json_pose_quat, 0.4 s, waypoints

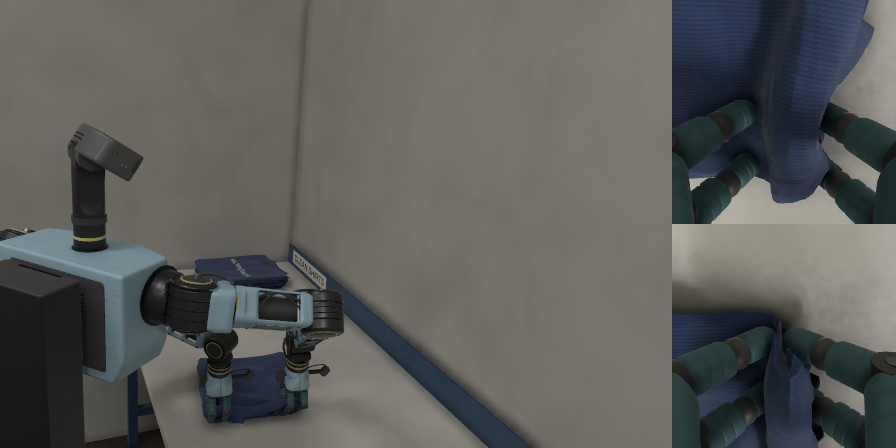R 491 -268 817, 11 9 -99, -75 -65 -14, 2, tips 18 -11 127, 19 7 125, -19 9 126, -19 -11 127. L 363 -109 818, 11 10 -99, -74 -65 -14, 29, tips 19 21 130, 19 -24 130, -19 -23 130, -19 22 130. Base. Camera -802 -867 1750, 89 36 -27, 39 -92 9
{"right": {"position": [0.491, -0.268, 0.817], "rotation": [0.063, -0.908, 0.414, -0.030], "gripper": 0.002, "thumb": [0.018, -0.011, 0.127], "index": [0.019, 0.007, 0.125], "middle": [-0.019, 0.009, 0.126], "ring": [-0.019, -0.011, 0.127]}, "left": {"position": [0.363, -0.109, 0.818], "rotation": [0.066, -0.908, 0.412, -0.029], "gripper": 0.029, "thumb": [0.019, 0.021, 0.130], "index": [0.019, -0.024, 0.130], "middle": [-0.019, -0.023, 0.130], "ring": [-0.019, 0.022, 0.130]}, "base": [0.000, 0.000, 0.000]}

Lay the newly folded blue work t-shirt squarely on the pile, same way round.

{"right": {"position": [0.496, -0.264, 0.815], "rotation": [0.076, -0.907, 0.413, -0.035], "gripper": 0.005, "thumb": [0.018, -0.012, 0.129], "index": [0.019, 0.011, 0.129], "middle": [-0.019, 0.011, 0.129], "ring": [-0.019, -0.010, 0.129]}, "left": {"position": [0.368, -0.105, 0.816], "rotation": [0.082, -0.907, 0.412, -0.035], "gripper": 0.000, "thumb": [0.019, 0.010, 0.128], "index": [0.019, -0.008, 0.127], "middle": [-0.019, -0.008, 0.126], "ring": [-0.019, 0.008, 0.127]}, "base": [0.000, 0.000, 0.001]}
